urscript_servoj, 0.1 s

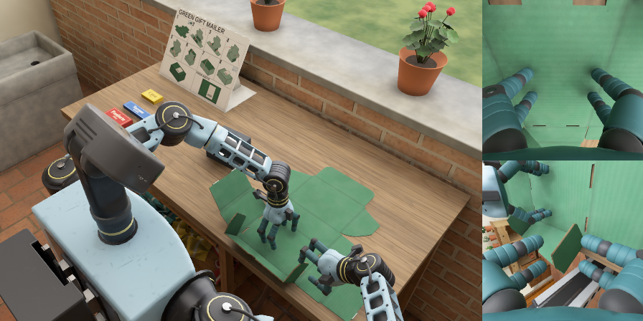R joints 73 70 -95 105 -51 50 -79, 432 -169 81, 1 75 -66, 0 -66 -75, 40, tips 19 -28 113, 19 28 112, -19 28 112, -19 -28 112. L joints 95 4 -123 72 -69 55 59, 494 -23 19, 0 -11 -99, 100 -1 0, 72, tips 19 44 131, 19 -45 131, -19 -44 131, -19 44 131. Torso joints 698. Base. Camera -128 -483 1045, 52 51 -69, 70 -71 0
servoj([1.2792, 1.2178, -1.6603, 1.8301, -0.8866, 0.8660, -1.3756]) # right
rq_move(163) # right
set_thumb([0.019, -0.028, 0.113]) # right
set_index([0.019, 0.028, 0.112]) # right
set_middle([-0.019, 0.028, 0.112]) # right
set_ring([-0.019, -0.028, 0.112]) # right
servoj([1.6642, 0.0619, -2.1493, 1.2493, -1.2009, 0.9683, 1.0383]) # left
rq_move(90) # left
set_thumb([0.019, 0.044, 0.131]) # left
set_index([0.019, -0.045, 0.131]) # left
set_middle([-0.019, -0.044, 0.131]) # left
set_ring([-0.019, 0.044, 0.131]) # left
set_torso([0.698])
set_base([0.000, 0.000, 0.0000])

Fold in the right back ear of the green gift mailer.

servoj([1.2213, 1.3967, -1.6813, 2.0225, -0.9238, 0.8140, -1.4063]) # right
set_thumb([0.019, -0.029, 0.113]) # right
set_index([0.019, 0.028, 0.113]) # right
set_ring([-0.019, -0.028, 0.113]) # right
servoj([1.6352, 0.0707, -2.1610, 1.2500, -1.2160, 0.9246, 1.0320]) # left
rq_move(124) # left
set_thumb([0.019, 0.042, 0.132]) # left
set_index([0.019, -0.043, 0.132]) # left
set_torso([0.697])
set_base([0.000, 0.000, -0.0004])
